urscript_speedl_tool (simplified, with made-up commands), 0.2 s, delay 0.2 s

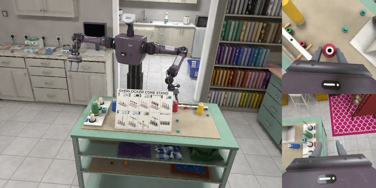R -546 648 1641, -5 82 -57, -100 0 8, 46. L 340 909 1592, 29 87 -41, -81 0 -58, 47. Base. Camera 1808, 2 46 89, 100 -4 0

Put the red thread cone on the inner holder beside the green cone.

right: speedl(in_tool([0.000, 0.000, 0.000, 0.00, 0.00, 0.00]), a=5)
right: rq_move(148)
left: speedl(in_tool([0.032, 0.005, -0.052, 0.00, 0.00, 0.00]), a=5)
left: rq_move(160)
set_base([0.000, 0.000, 0.00])
